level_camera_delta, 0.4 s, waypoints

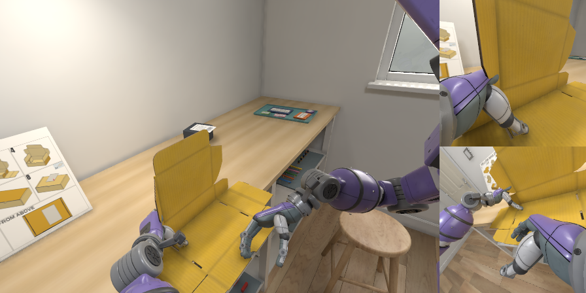R 76 459 352, -32 49 -81, -86 20 46, 67, tips 15 6 125, 21 88 126, 4 88 125, -12 89 122. L -145 486 464, 35 76 55, 57 30 -77, 83, tips 18 2 124, 21 -96 125, 4 -96 125, -12 -96 122. Base. Camera 516, -2 45 89, 100 4 0

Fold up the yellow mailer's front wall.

R518521463442537501499t500500500i500500500m500500500r500500500 L502519502501499503503t476502496i500500500m500500500r500500500 B501500500
